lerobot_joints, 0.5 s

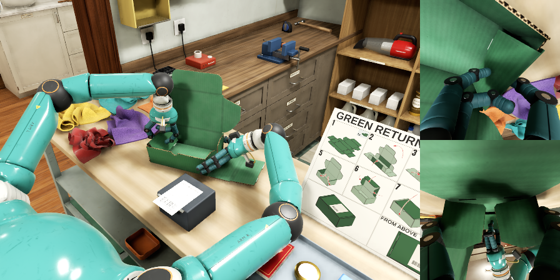R joints 109 49 -55 59 131 -75 -158, 647 -16 900, -10 84 -53, -99 -12 -1, 126, tips 0 -87 138, 12 85 139, -12 98 132. L joints 147 54 -102 78 104 -88 -8, 628 160 917, 16 18 -97, -52 85 7, 9, tips 0 34 140, 12 -6 143, -12 22 97. Torso joints 299. Base. Camera -128 -489 1555, 71 44 -55, 51 -86 -2
{"right_j1.pos": 108.9, "right_j2.pos": 49.1, "right_j3.pos": -54.9, "right_j4.pos": 59.1, "right_j5.pos": 131.0, "right_j6.pos": -74.6, "right_j7.pos": -157.9, "right_grip.pos": 100, "right_thumb_x.pos": 0.0, "right_thumb_y.pos": -86.9, "right_thumb_z.pos": 137.7, "right_index_x.pos": 11.5, "right_index_y.pos": 85.3, "right_index_z.pos": 139.2, "right_middle_x.pos": -11.5, "right_middle_y.pos": 97.6, "right_middle_z.pos": 131.9, "left_j1.pos": 146.6, "left_j2.pos": 54.3, "left_j3.pos": -101.7, "left_j4.pos": 78.0, "left_j5.pos": 104.2, "left_j6.pos": -88.5, "left_j7.pos": -8.4, "left_grip.pos": 7, "left_thumb_x.pos": 0.0, "left_thumb_y.pos": 33.9, "left_thumb_z.pos": 140.5, "left_index_x.pos": 11.5, "left_index_y.pos": -6.4, "left_index_z.pos": 143.5, "left_middle_x.pos": -11.5, "left_middle_y.pos": 21.8, "left_middle_z.pos": 96.9, "t1.pos": 298.7, "forward.pos": 0.0, "left.pos": 0.0, "turn_left.pos": 0.0}

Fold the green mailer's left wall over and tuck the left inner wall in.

{"right_j1.pos": 109.0, "right_j2.pos": 49.0, "right_j3.pos": -55.0, "right_j4.pos": 59.0, "right_j5.pos": 131.0, "right_j6.pos": -74.7, "right_j7.pos": -157.8, "right_grip.pos": 100, "right_thumb_x.pos": 0.0, "right_thumb_y.pos": -83.7, "right_thumb_z.pos": 139.7, "right_index_x.pos": 11.5, "right_index_y.pos": 82.9, "right_index_z.pos": 140.4, "right_middle_x.pos": -11.5, "right_middle_y.pos": 97.6, "right_middle_z.pos": 132.9, "left_j1.pos": 146.5, "left_j2.pos": 54.1, "left_j3.pos": -101.8, "left_j4.pos": 78.2, "left_j5.pos": 104.2, "left_j6.pos": -88.3, "left_j7.pos": -8.2, "left_grip.pos": 15, "left_thumb_x.pos": 0.0, "left_thumb_y.pos": 33.7, "left_thumb_z.pos": 140.5, "left_index_x.pos": 11.5, "left_index_y.pos": -28.0, "left_index_z.pos": 142.9, "left_middle_x.pos": -11.5, "left_middle_y.pos": 21.8, "left_middle_z.pos": 96.8, "t1.pos": 298.6, "forward.pos": 0.0, "left.pos": 0.0, "turn_left.pos": 0.0}
